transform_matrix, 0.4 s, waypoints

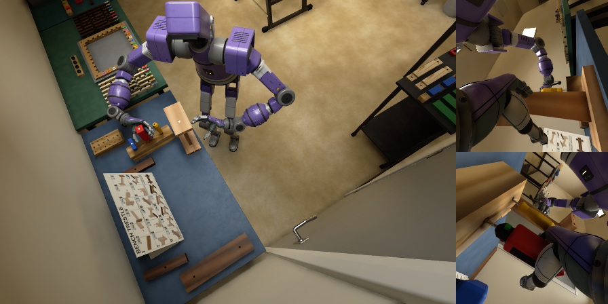R 485 -235 985, 81 59 -4, -59 81 0, 61, tips 15 9 124, 21 84 125, 4 84 125, -13 85 122. L 350 22 935, 76 -63 -13, 48 69 -54, 90, tips 15 5 124, 21 -99 126, 4 -100 125, -13 -100 122. Base. Camera 864 396 2111, -34 -15 -93, -25 97 -6
right matrix: -0.029 -0.590 0.807 0.485 -0.026 0.807 0.589 -0.235 -0.999 -0.004 -0.038 0.985; gripper: 0.061; thumb: 0.015 0.009 0.124; index: 0.021 0.084 0.125; middle: 0.004 0.084 0.125; ring: -0.013 0.085 0.122
left matrix: -0.431 0.481 0.763 0.350 -0.347 0.693 -0.632 0.022 -0.833 -0.538 -0.132 0.935; gripper: 0.090; thumb: 0.015 0.005 0.124; index: 0.021 -0.099 0.126; middle: 0.004 -0.100 0.125; ring: -0.013 -0.100 0.122
base: 0.000 0.000 0.000

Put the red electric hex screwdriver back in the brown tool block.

right matrix: -0.029 -0.590 0.807 0.485 -0.026 0.807 0.590 -0.235 -0.999 -0.004 -0.038 0.985; ring: -0.013 0.085 0.121
left matrix: -0.156 0.738 0.656 0.350 -0.119 0.645 -0.755 0.000 -0.980 -0.196 -0.013 0.937
